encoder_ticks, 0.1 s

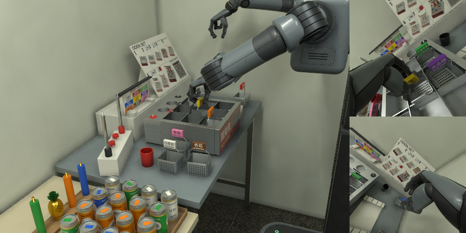R joints 5 83 1 121 66 -68 35, 544 -388 414, 0 -1 -100, 100 0 0, 27, tips 17 25 124, 25 68 124, 6 68 125, -13 40 66. L joints 55 27 -85 99 16 -76 97, 528 -66 181, 4 -3 -100, -100 1 -4, 27, tips 17 -25 124, 25 -69 125, 6 -69 125, -13 -40 67. Torso joints 786. Base. Camera 3 1278 741, 40 -82 -40, -91 -42 -5
2106,2988,2063,3426,2802,1270,2443,27,17,25,124,25,68,124,6,68,125,-13,40,66,2672,2356,1082,3180,2230,1179,3148,27,17,-25,124,25,-69,125,6,-69,125,-13,-40,67,786,0,0,2048

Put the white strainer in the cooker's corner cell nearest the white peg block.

2107,2988,2062,3428,2801,1269,2445,27,17,25,124,25,68,124,6,69,125,-13,40,67,2671,2399,1081,3216,2225,1210,3118,27,17,-25,124,25,-69,125,6,-69,125,-13,-40,67,786,0,0,2048
